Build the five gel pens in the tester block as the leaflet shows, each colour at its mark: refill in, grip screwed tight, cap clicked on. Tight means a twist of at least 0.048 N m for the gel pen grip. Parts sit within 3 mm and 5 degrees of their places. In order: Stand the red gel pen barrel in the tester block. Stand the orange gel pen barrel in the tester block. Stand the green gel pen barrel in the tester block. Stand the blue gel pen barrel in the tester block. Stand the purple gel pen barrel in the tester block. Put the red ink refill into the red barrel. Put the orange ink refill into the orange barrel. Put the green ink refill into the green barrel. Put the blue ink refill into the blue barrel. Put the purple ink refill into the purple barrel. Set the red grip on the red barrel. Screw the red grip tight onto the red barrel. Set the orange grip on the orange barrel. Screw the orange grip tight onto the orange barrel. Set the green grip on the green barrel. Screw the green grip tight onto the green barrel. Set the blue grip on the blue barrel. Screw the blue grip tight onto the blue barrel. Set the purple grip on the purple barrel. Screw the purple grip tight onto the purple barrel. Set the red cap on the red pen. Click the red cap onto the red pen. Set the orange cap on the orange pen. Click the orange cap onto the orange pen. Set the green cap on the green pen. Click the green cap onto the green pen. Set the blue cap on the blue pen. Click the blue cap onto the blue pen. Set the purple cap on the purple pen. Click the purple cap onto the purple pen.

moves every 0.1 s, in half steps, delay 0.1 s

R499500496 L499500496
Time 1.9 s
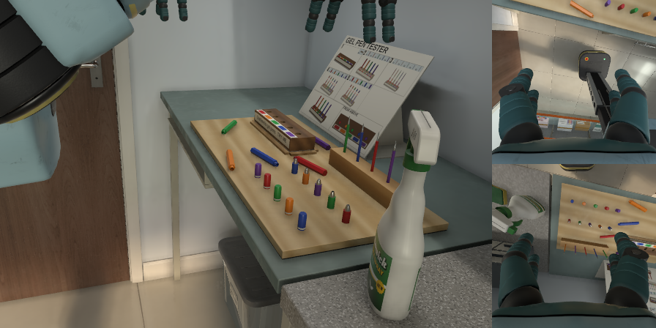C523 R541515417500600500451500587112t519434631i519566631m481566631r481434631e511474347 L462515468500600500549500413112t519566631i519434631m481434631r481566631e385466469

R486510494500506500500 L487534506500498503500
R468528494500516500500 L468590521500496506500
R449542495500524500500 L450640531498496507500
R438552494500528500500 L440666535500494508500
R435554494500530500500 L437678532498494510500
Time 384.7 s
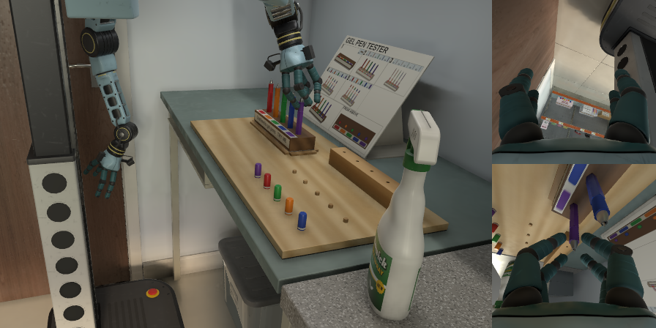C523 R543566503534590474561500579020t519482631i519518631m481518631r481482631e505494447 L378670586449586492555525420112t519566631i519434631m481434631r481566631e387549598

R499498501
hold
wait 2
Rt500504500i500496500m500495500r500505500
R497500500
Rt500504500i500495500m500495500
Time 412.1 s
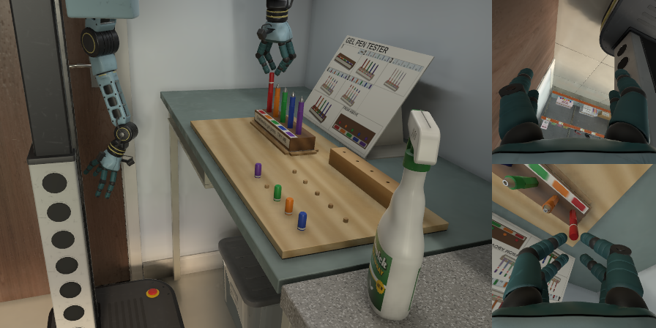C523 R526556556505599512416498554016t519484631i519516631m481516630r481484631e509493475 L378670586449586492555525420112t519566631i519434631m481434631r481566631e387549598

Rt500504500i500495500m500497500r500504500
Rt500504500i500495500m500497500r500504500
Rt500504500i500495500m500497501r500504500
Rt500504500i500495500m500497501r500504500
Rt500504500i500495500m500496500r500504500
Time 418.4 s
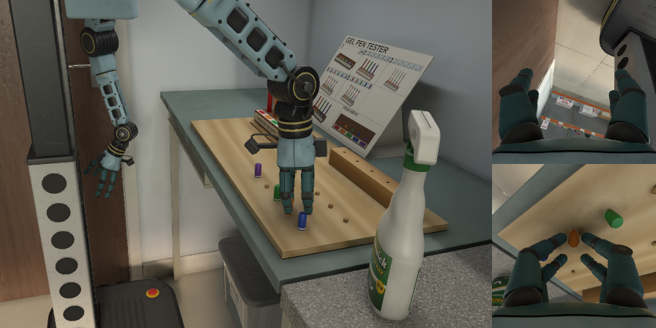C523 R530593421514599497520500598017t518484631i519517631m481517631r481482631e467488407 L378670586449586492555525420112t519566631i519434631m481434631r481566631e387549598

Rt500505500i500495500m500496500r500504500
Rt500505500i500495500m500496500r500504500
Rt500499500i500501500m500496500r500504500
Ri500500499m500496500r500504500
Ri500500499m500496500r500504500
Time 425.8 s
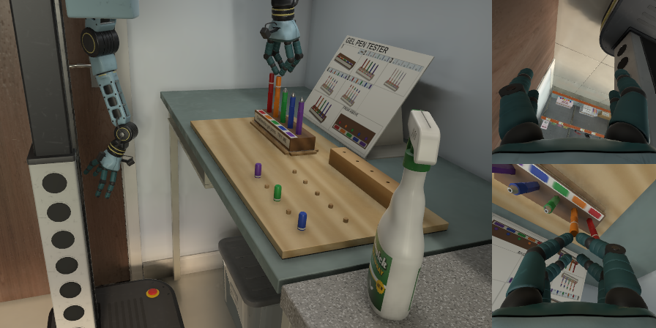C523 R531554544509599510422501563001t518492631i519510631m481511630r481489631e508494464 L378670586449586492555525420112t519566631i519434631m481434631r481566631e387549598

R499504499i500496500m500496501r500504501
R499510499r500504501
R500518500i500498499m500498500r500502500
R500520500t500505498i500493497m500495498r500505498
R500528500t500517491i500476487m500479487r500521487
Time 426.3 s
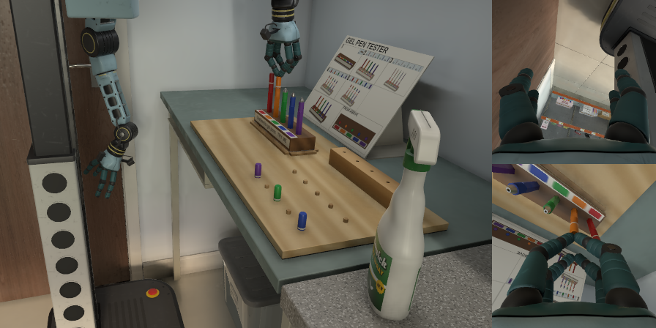C523 R531555544509599510422501563000t518494632i519508632m481507632r481493632e508495464 L377670586449586492555525420112t519566631i519434631m481434631r481566631e387549598

R501534501t500527483i500462472m500465473r500535473
R501536501t500532476i500456461m500459463r500540463
Rt500532477m500461465
Rm500461465r500539464
R507504502500500500500
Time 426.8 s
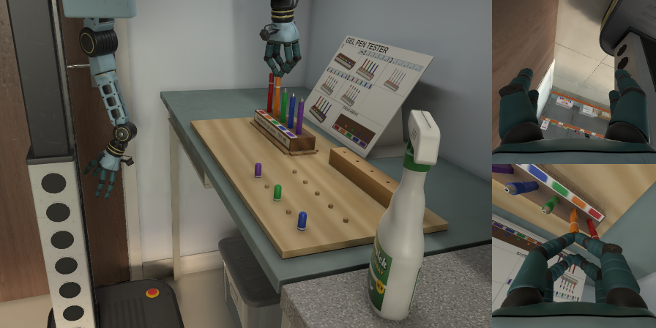C523 R530556544509599510422501563000t518495631i519507631m481505630r481496630e508495465 L377670586450586492555525420112t519566631i519434631m481434631r481566631e388549598

hold
hold
hold
hold
hold
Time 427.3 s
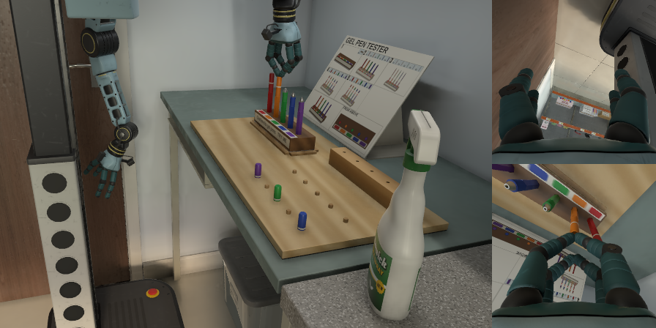C523 R531556545509599510422501562000t519495631i519507631m481505630r481496630e508495466 L378670586449586492555525420112t519566631i519434631m481434631r481566631e387549598

R493492474r500539465
R486486445t500525483i500463471m500468474r500532474
R484492399t500506494i500485490m500489492r500511492
R482504357500502500500t500489499i500508499m500510500r500489500
R483520329499514501500t500484501i500514500m500515501r500485501
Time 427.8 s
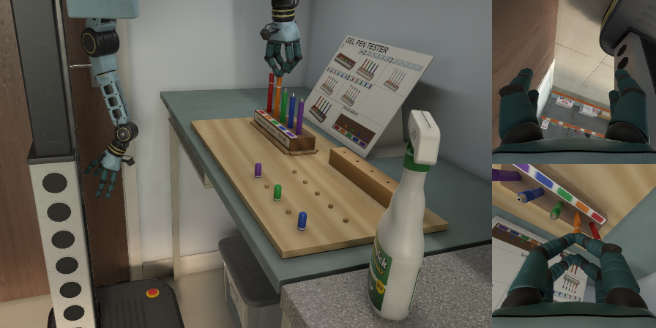C523 R530555539510599510422501563000t519496630i519506631m481505630r481495630e507495458 L378670586449586491555525420112t519566631i519434631m481434631r481566631e387549598

R485532319498532504500r500486502e435492354
R488538320498556504500i500509501
R488544320498578504500
R489544321497592503500
R488546320499600501500
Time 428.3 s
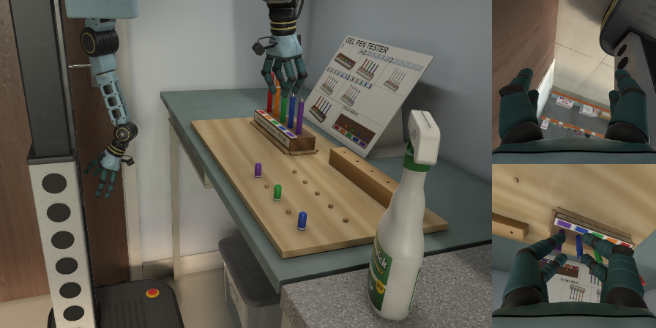C523 R528561503511599508441500581023t519481631i519519631m481520631r481481631e495494429 L378670586449586492555525420112t519566631i519434631m481434631r481566631e387549598

R488546320499600499500
R489548321499598499500
R491550323499582499500
R492552324499560499500
R492556327499536499500
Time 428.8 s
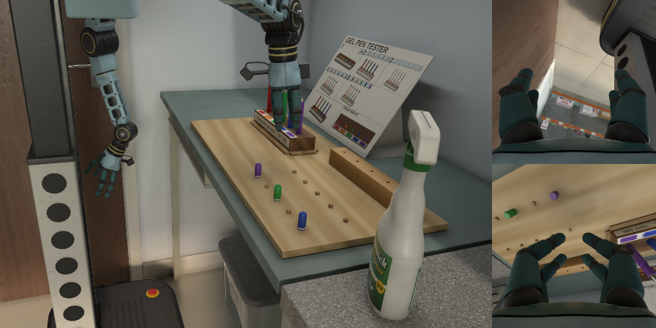C523 R527572463513599499509500600023t519480631i519520631m481520631r481480631e471488409 L378670586449586492555525420112t519566631i519434631m481434631r481566631e388549598

R491558335
R494558368
R495556408
R497538449
hold
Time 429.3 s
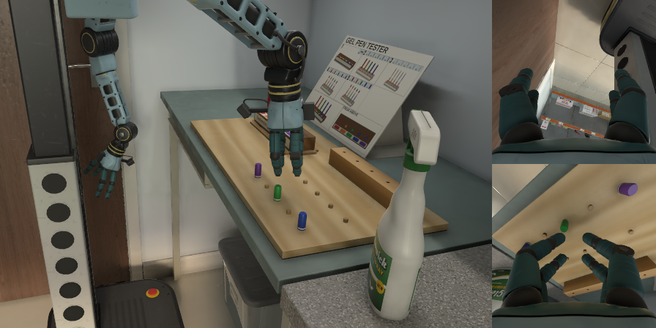C523 R526583436513599498520500598023t519480631i519520631m481520631r481480631e464485406 L377670586449586492555525420112t519566631i519434631m481434631r481566631e388549598

R497506494
hold
hold
hold
hold
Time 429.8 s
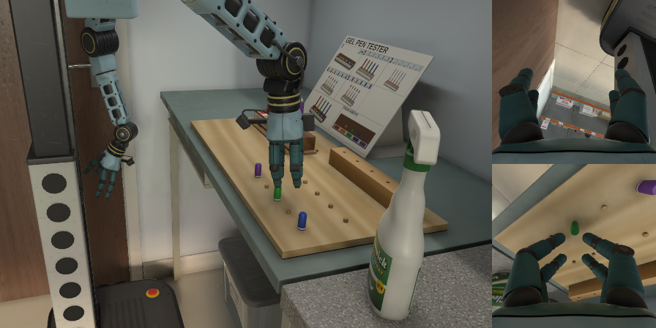C523 R526585433514599497520500598023t519480631i519520631m481520631r481480631e464486406 L378670586449586492555525420112t519566631i519434631m481434631r481566631e388549598

hold
R500498506
hold
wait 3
R497514503
R496528501
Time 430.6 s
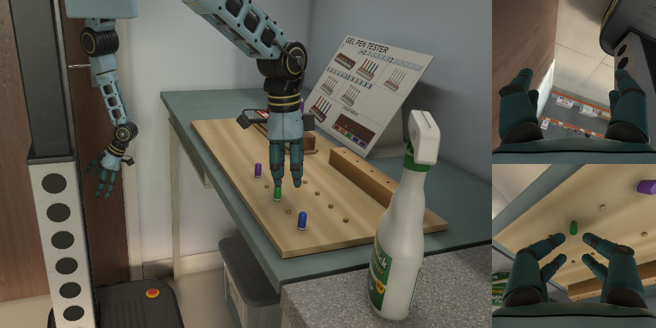C523 R526585434514599497520500598023t519480631i519520631m481520631r481480631e464486406 L378670586449586492555525420112t519566631i519434631m481434631r481566631e388549598

R496538501
R499538501
R499528501
hold
hold
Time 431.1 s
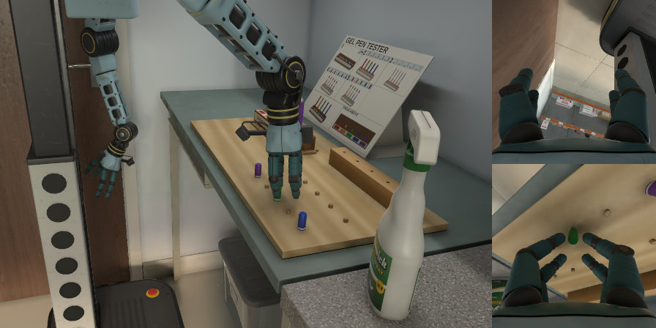C523 R526592434513599497520500598023t519480631i519520631m481520631r481480631e467488407 L378670586449586492555525420112t519566631i519434631m481434631r481566631e388549598

Rt500504500i500496500m500496500r500505500
hold
Rt500504500i500496500m500496500r500505499
Rt500504500i500496500m500496500r500505499
Rt500504500i500496500m500496500r500505500
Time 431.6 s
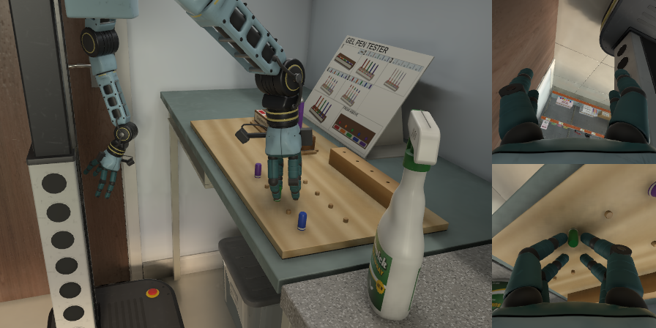C523 R526593434514599497520500598016t519484631i519516631m481517631r481484631e468489407 L378670586449586492555525420112t519566631i519434631m481434631r481566631e388549598

Rt500504500i500496500m500496500
Rt500499500i500501500m500496500r500504500
Ri500501500m500496500r500505500
Rm500496500
Rm500496500r500504500
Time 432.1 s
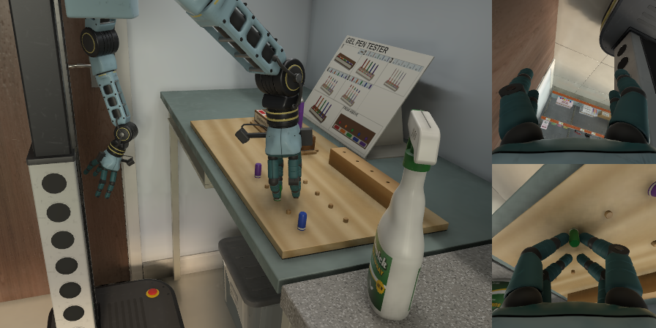C523 R526593434514599497520500598013t519486631i519515631m481511631r481491631e468489407 L378670586449586492555525420112t519566631i519434631m481434631r481566631e388549598

Rm500496500r500504500
Rm500496500
Ri500498500m500499500r500501500
Rt500504499i500493498m500494497r500506497
Rt500504500i500495500m500496500r500502500
Rt500499500i500499500m500499500r500502500
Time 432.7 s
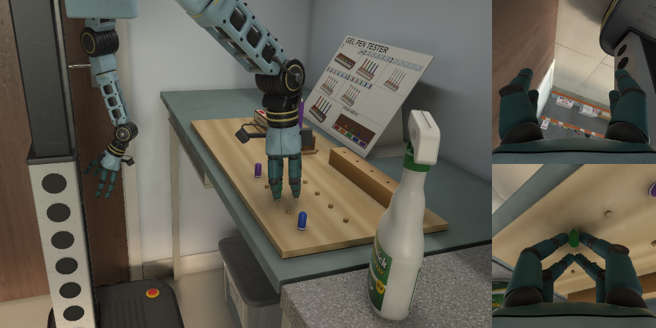C523 R526593434514599497520500598012t519486631i519514631m481508631r481494631e468489407 L378670586449586492555525420112t519566631i519434631m481434631r481566631e388549598

Rt500502499i500495498m500494498r500506498
Rt500506497i500489495m500489494r500512494
Rt500508497i500488495m500487493r500514493
Rt500508497
Rm500487494
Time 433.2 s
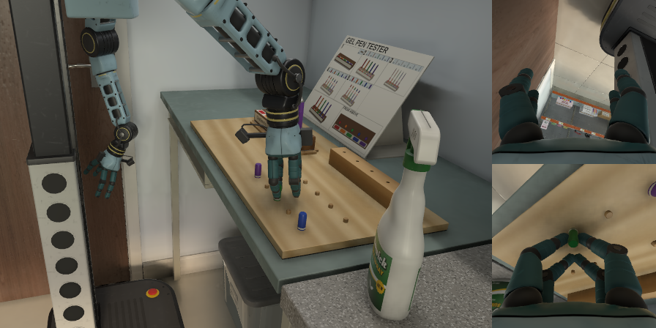C523 R526593434514599497520500598009t519487630i519512630m481506631r481495631e468489407 L378670586449586492555525420112t519566631i519434631m481434631r481566631e388549598

hold
Ri500488495
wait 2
R499486501
R498472507500498500500
R500446533500488500500
R504424567500476500500
R509414608500464500500
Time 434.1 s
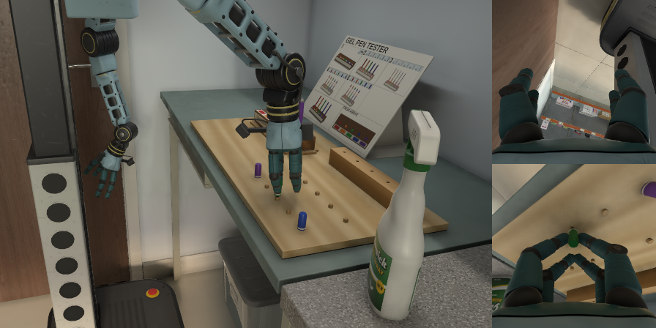C523 R526589435514599497518500598009t519487630i519512630m481506631r481495631e466487407 L378670586449586492555525420112t519566631i519434631m481434631r481566631e388549598

R511414638500456503500
R515420659500452503500
R516426669500450503500e576524539
R515432675501450501500e589522554
R515436675500450500500
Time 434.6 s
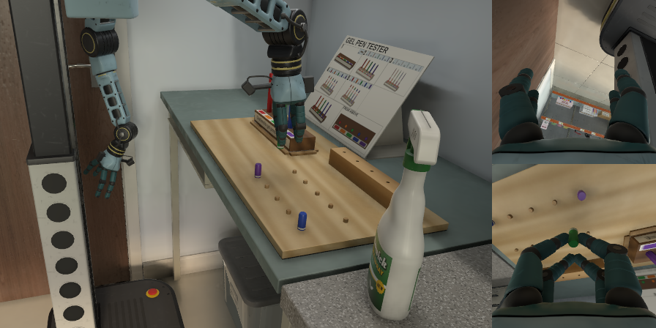C523 R528573462513599501490500599009t519487630i519512630m481506631r481495631e473489410 L377670586449586492555525420112t519566631i519434631m481434631r481566631e388549598

R514440676500450500500
R514442676500452500500
R514446679501452499500
R514450679501452499500
R512456678503452497500e580506630
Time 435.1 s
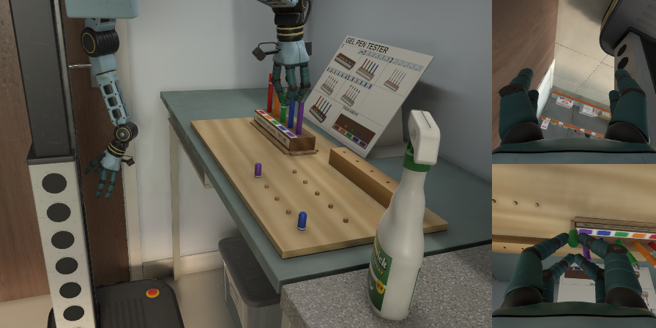C523 R532561498511599505456500590009t519487630i519512630m481506631r481495631e493493427 L378670586449586492555525420112t519566631i519434631m481434631r481566631e388549598

R511464670503454497500e568496635
R510484639503462497500e548500616
R506502602503472497500
R503510557503484497500
R500508524
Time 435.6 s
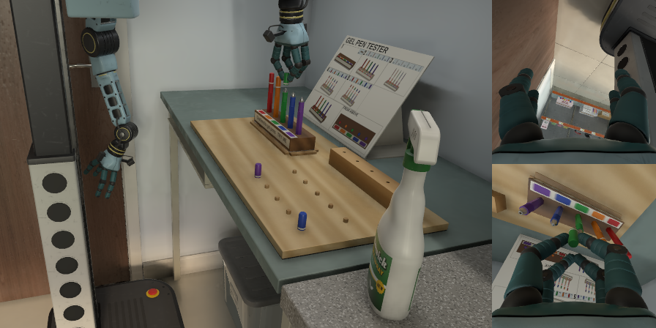C523 R535555531509599509431500572009t519487630i519512630m481506631r481495631e506495454 L378670586449586492555525420112t519566631i519434631m481434631r481566631e388549598

hold
hold
hold
hold
hold
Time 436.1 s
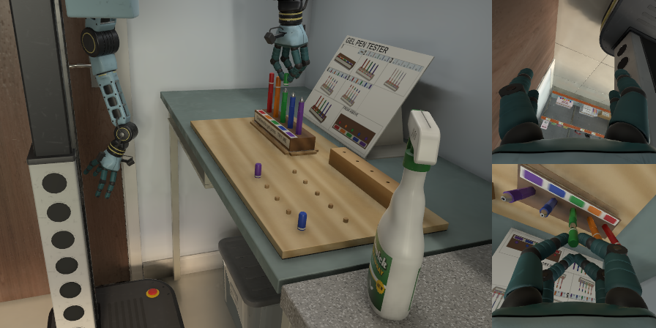C523 R535556533510599510430500571009t519487630i519512630m481506631r481495631e507495454 L378670586449586492555525420112t519566631i519434631m481434631r481566631e388549598

hold
R497500497
hold
hold
R497498497
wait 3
R497506497
R496514496500500497500
R496522496
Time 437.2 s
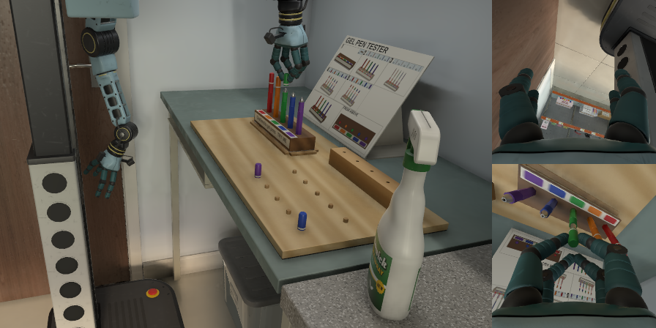C523 R535556532510599510430500571009t519487630i519512630m481506631r481495631e506495454 L378670586449586492555525420112t519566631i519434631m481434631r481566631e388549598

R497522497t500506498i500491497m500490496r500510495
R499516499t500502500i500497499m500497499r500503499
R499508499t500499500i500501500m500501500r500499500
Rt500497500i500503500m500503500r500497500
Rt500495500i500505500m500505500r500495500
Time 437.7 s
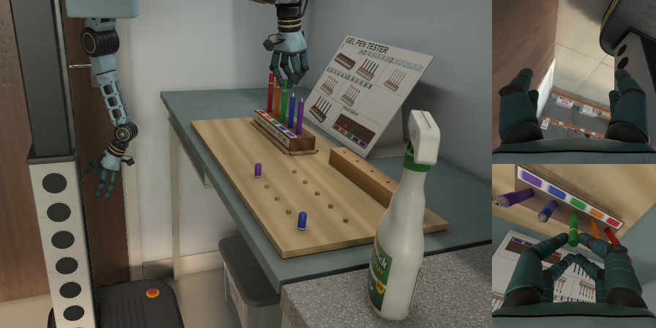C523 R535560532511599510430501571011t519486631i519513631m481507631r481494632e506497454 L378670586449586492555525420112t519566631i519434631m481434631r481566631e388549598

Rt500493500i500507500m500510500r500488500
Rt500497500i500503500
Rt500500501
Rt500502500
R499496499t500501500r500499499
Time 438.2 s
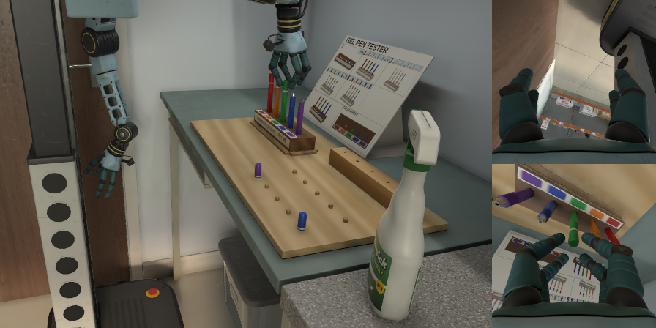C523 R535560532511599510430501571022t519481631i519518631m481517631r481482632e506497454 L378670586449586492555525420112t519566631i519434631m481434631r481566631e388549598

R499490499
R500476500
R500464500t500505500i500495500m500494500r500505500
R499466501
R499476499i500495500m500494499
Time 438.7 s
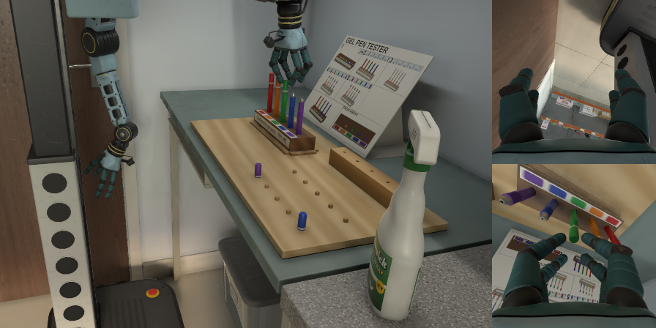C523 R535557532511599510430501571019t519482631i519517631m481517631r481482631e506496453 L378670586449586492555525420112t519566631i519434631m481434631r481566631e388549598

Rt500505500i500495500m500494499r500505500
Rt500505500i500495500m500494500r500505500
Rt500505500i500495500r500505500
R497498500t500505500i500495500m500495500r500505500
Rt500505500i500495500m500496500r500505500
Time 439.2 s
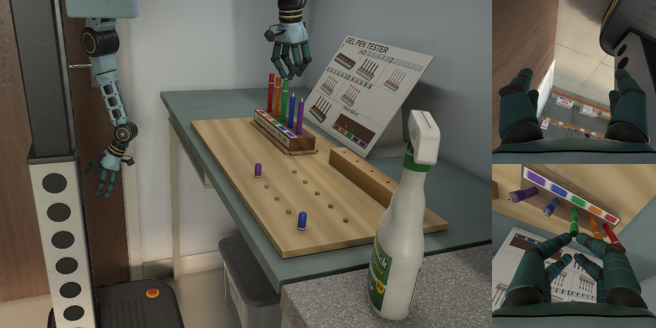C523 R535554532511599510430501571003t519491631i519510631m481508631r481490631e506494453 L378670586449586492555525420112t519566631i519434631m481434631r481566631e388549598

Rt500501500i500499500m500499500r500501500
Rt500504498i500494497m500493497r500507497
R499500499t500509496i500486493m500485493r500515493
R497506500t500518490i500472483m500471482r500528483
R499514501t500513493i500479489m500478488r500521488
R499520501t500506497i500490495m500489494r500510494
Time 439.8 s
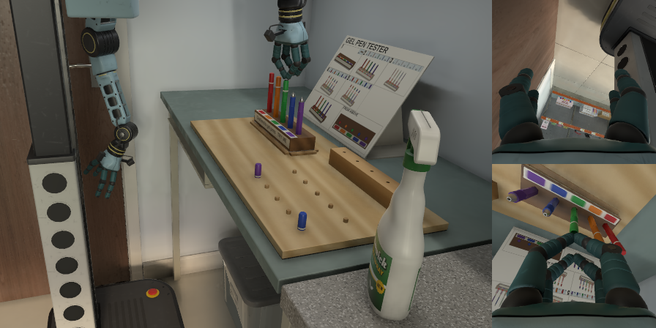C523 R535555532511599510430501571000t519495630i519506630m481504631r481494631e506495453 L378670586449586492555525420112t519566631i519434631m481434631r481566631e388549598

R500524500t500507497i500488495m500488494r500512494
R503532500t500518490i500472482m500471480r500529481
R504536502t500528481i500460466m500459464r500541465
R504538502t500528480i500460464m500459462r500541463
hold
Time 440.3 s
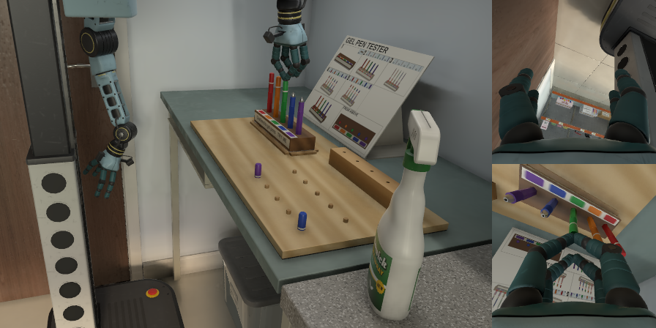C523 R534556532511599510430501571000t519496629i519505630m481504631r481494630e507495454 L377670586450586492555524420112t519566631i519434631m481434631r481566631e388549597

Ri500460465
hold
hold
R504510496
R504488486
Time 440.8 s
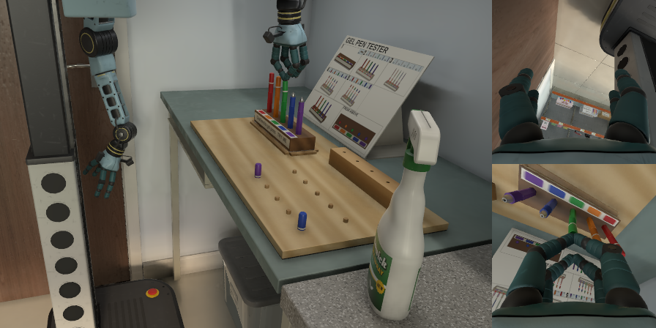C523 R534556533511599509430501571000t519496629i519504629m481504631r481494630e507495455 L377670586450586492555524420112t519566631i519434631m481434631r481566631e388549597

R503484446
R499486398i500461466m500460463r500540464e468482402
R493498350t500518489i500470478m500470476r500531477e446482368
R491512323501502499500t500500498i500494495m500494494r500507494e428484360
R493526310501514501500t500486502i500513501m500514500r500488500e412486364
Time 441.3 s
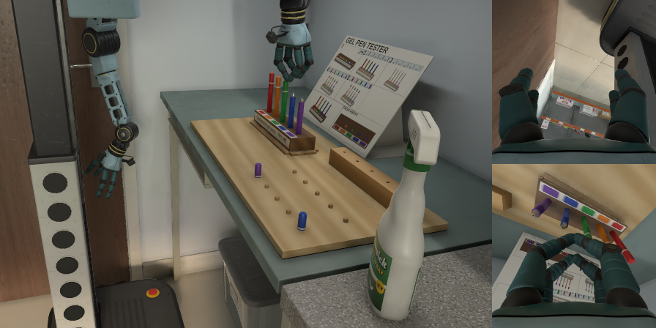C523 R535554520511599510430501571000t519496629i519505630m481504631r481494630e503494442 L378670586449586492555525420112t519566631i519434631m481434631r481566631e388549598

R497536309500528503500t500485502i500515502m500516501r500486501e404486379
R498540310498542504500e401480393
R497542312497550503500t500495501i500508501
R494542311497554503500
R493542310497556503500m500501500
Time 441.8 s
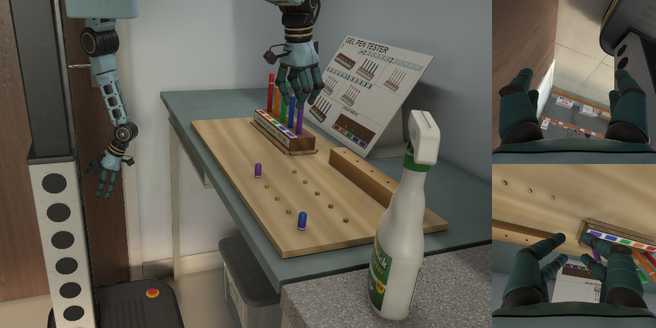C523 R535561481512599509445499583022t519480631i519519631m481519631r481482631e484490417 L378670586449586492555525420112t519566631i519434631m481434631r481566631e387549598

R494544311499556501500
R495546313499556501500
R497548312497556500500
R498550313497558500500
R496554317497556500500
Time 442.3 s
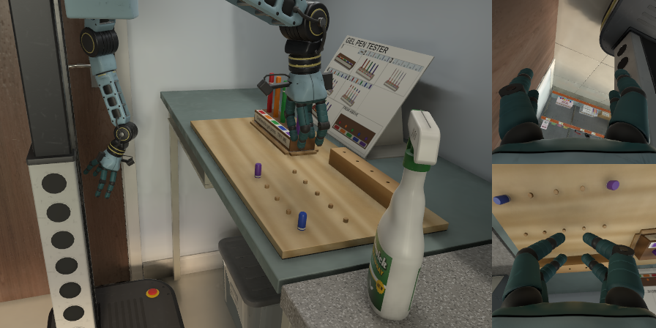C523 R535571443513599504481499598024t519480631i519520631m481520631r481481631e467486407 L377670586449586492555525420112t519566631i519434631m481434631r481566631e387549598

R496556326497554497500
R497558360497544497500
R497554401497532497500
R498540448
R498520477499510499500
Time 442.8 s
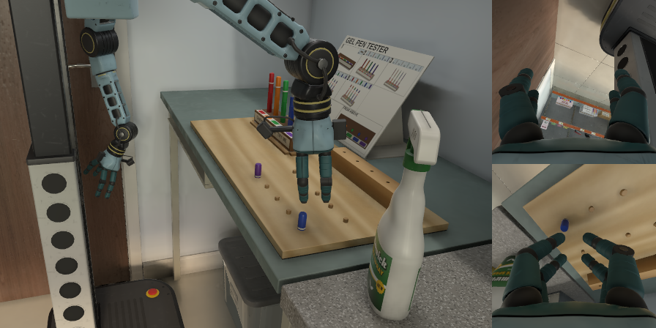C523 R535582410513599499515499599024t519480631i519520631m481520631r481480631e464486406 L378670586449586492555525420112t519566631i519434631m481434631r481566631e387549598

hold
hold
R499500501
hold
hold
R498514504
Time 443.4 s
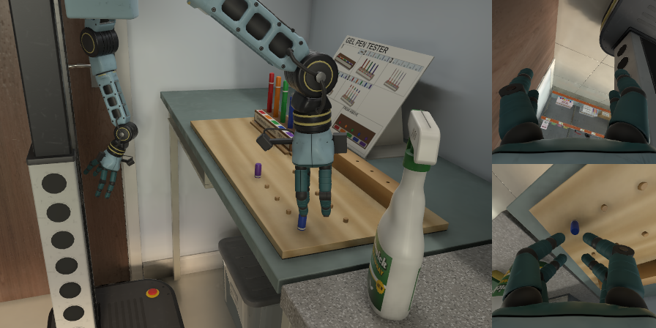C523 R535585407514599497520500598024t519480631i519520631m481520631r481480631e465486406 L378670586449586492555525420112t519566631i519434631m481434631r481566631e387549598

R497530506
R497540506
R498538504
R497526503
hold
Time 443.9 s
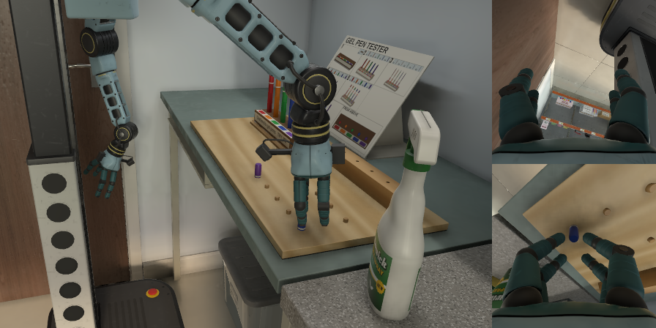C523 R535591408514599498520500598024t519480631i519520631m481520631r481480631e467489407 L378670586449586492555525420112t519566631i519434631m481434631r481566631e387549598

hold
Rt500505500i500495500m500495500r500505500
hold
Rt500505500m500495500r500505500
Rt500505500i500495500m500495500r500505500
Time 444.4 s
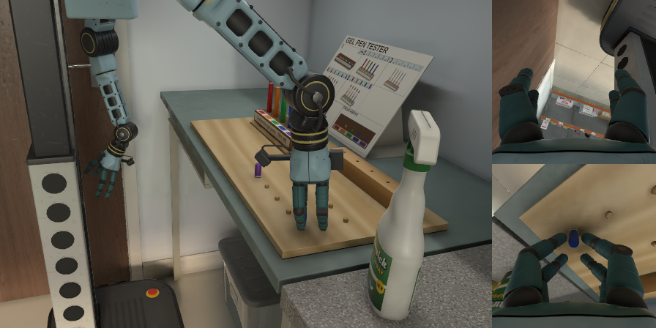C523 R535593408514599497520500598017t519484631i519517631m481517631r481483631e468489408 L378670586449586492555525420112t519566631i519434631m481434631r481566631e387549598

Rt500505500i500495500m500495500r500505500
Rt500505500i500495500m500495500r500505500
Rt500500499i500501500m500495500r500505500
Ri500500499m500495500r500505500
Ri500500499m500495500r500505500
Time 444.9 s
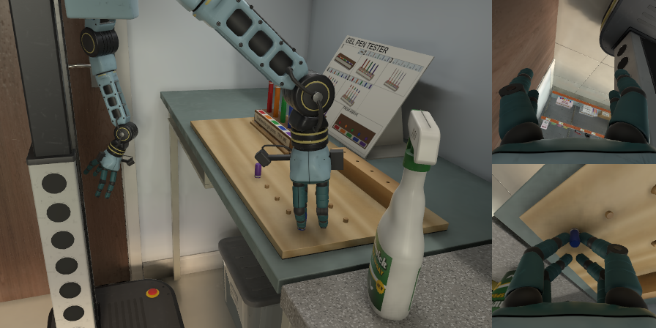C523 R535593408514599497520500598011t519488632i519515632m481510631r481490631e468489408 L378670586449586492555525420112t519566631i519434631m481434631r481566631e387549598

Rt500502500i500496499m500498499r500501499
Rt500505498i500491497m500495497r500505497
Rt500509497i500487495m500490494r500510494
Rt500509496i500486494m500489494r500511494
Ri500487495
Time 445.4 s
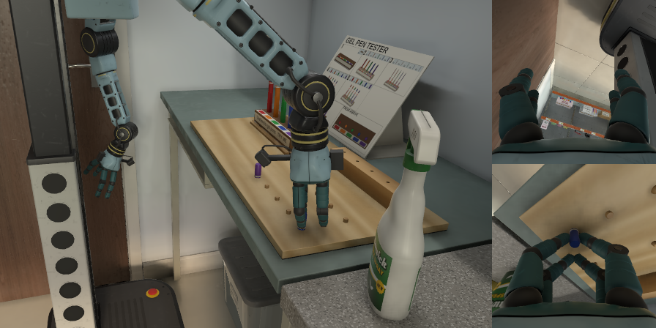C523 R535593408514599497520500598009t519488631i519514631m481506630r481494630e468489408 L378670586449586492555525420112t519566631i519434631m481434631r481566631e387549598

Rt500508497
hold
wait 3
R498498504
hold
hold
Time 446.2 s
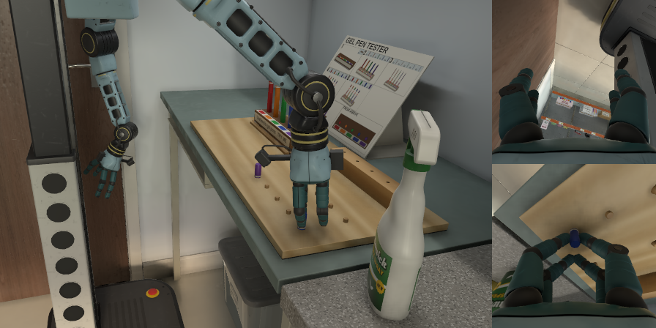C523 R535593408514599497520500598009t519489630i519513631m481506630r481494630e468489408 L378670586449586492555525420112t519566631i519434631m481434631r481566631e387549598

hold
R498486504
R498472510500498500500
R500452548500486500500
R502436592499470501500
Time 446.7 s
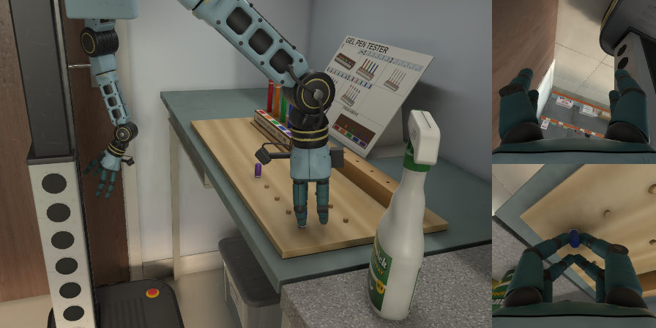C523 R535591408514599497520500598009t519488630i519513631m481506630r481494630e467489407 L378670586449586492555525420112t519566631i519434631m481434631r481566631e387549598

R504426636500458503500
R506424665500448503500
R506428680501444501500
R506430689501442501500
R507434693501444499500
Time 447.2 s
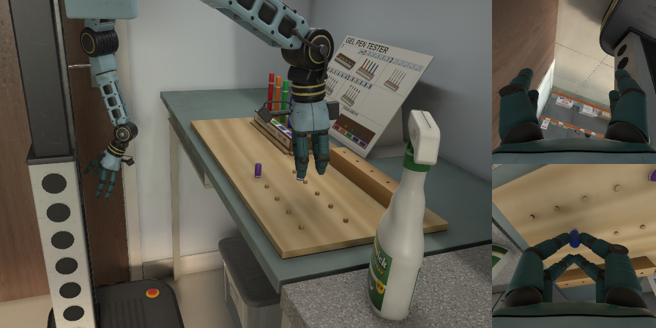C523 R536578434513599501492500600009t519488630i519513631m481506630r481494630e467487407 L378670586449586492555525420112t519566631i519434631m481434631r481566631e387549598

R507436693501444499500e573518539
R506438694501444499500e585516552
R506438694501444499500e594512566
R506440694501450499500
R506444694501458499500
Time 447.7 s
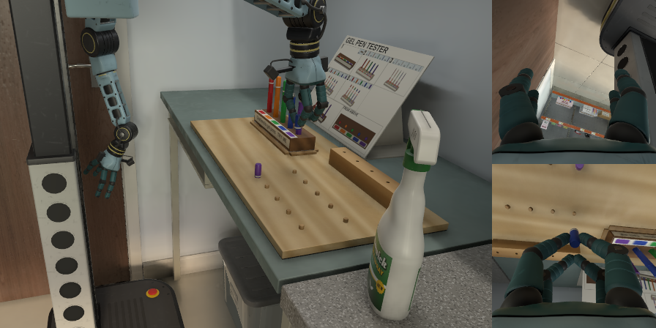C523 R538565473512599506454500589009t519488630i519513631m481506630r481494630e481490415 L378670586449586492555525420112t519566631i519434631m481434631r481566631e388549598

R506448694501472499500
R505456690
R503474659
R500494619
R498502572
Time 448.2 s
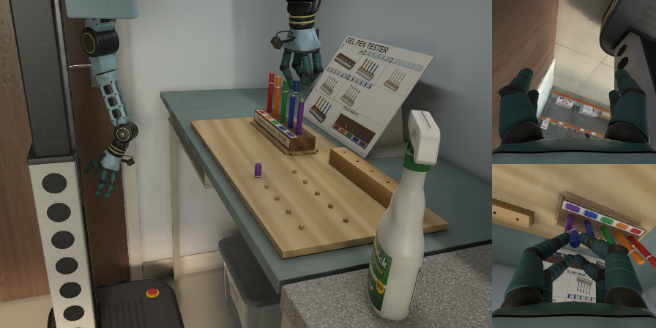C523 R539556511511599508438500578009t519488630i519513631m481506630r481494630e501493438 L378670586449586492555525420112t519566631i519434631m481434631r481566631e387549598

R497504532
hold
hold
hold
hold
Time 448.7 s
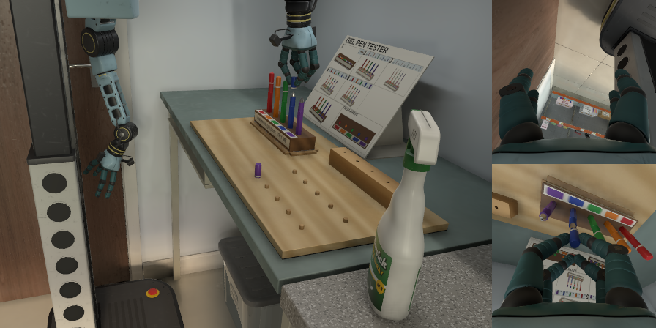C523 R539556520511599509438500578009t519488630i519513631m481506630r481494630e504494445 L377670586449586492555525420112t519566631i519434631m481434631r481566631e387549598

hold
hold
R497500497
hold
hold
hold
